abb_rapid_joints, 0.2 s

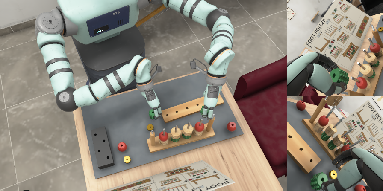R joints 83 28 -61 106 82 -127 131, 522 15 82, 1 0 -100, 100 -6 1, 47, tips 13 10 105, 18 69 105, 4 69 105. L joints 87 50 -41 78 101 -92 36, 666 147 212, -1 1 -100, -83 56 1, 30, tips 13 -18 104, 18 -60 105, 3 -61 105. Torso joints 153. Camera 990 -202 1077, -47 18 -86, 44 90 -5
T_ROB_R: MoveAbsJ [83.1,28.3,-61.4,106.4,81.9,-126.8,131.1], vmax, fine, tool0;
T_ROB_R: g_MoveTo 46.6;
T_ROB_R: Set_thumb [13.0,9.7,104.9];
T_ROB_R: Set_index [18.1,68.6,104.8];
T_ROB_R: Set_middle [3.8,69.1,105.0];
T_ROB_L: MoveAbsJ [87.4,49.5,-41.2,78.3,100.7,-92.4,36.1], vmax, fine, tool0;
T_ROB_L: g_MoveTo 30.2;
T_ROB_L: Set_thumb [12.7,-17.7,104.2];
T_ROB_L: Set_index [18.5,-60.3,105.2];
T_ROB_L: Set_middle [3.1,-60.6,105.1];
Set_torso [153.3];

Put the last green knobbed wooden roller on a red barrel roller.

T_ROB_R: MoveAbsJ [81.2,29.0,-61.8,108.6,80.0,-125.2,129.5], vmax, fine, tool0;
T_ROB_R: g_MoveTo 47.1;
T_ROB_R: Set_thumb [12.3,10.0,104.9];
T_ROB_R: Set_index [18.0,68.7,104.8];
T_ROB_L: MoveAbsJ [88.0,48.7,-42.2,79.2,98.6,-91.9,40.0], vmax, fine, tool0;
T_ROB_L: g_MoveTo 15.6;
T_ROB_L: Set_thumb [13.6,-31.4,101.3];
T_ROB_L: Set_index [17.9,-51.6,103.2];
T_ROB_L: Set_middle [3.3,-55.8,104.0];
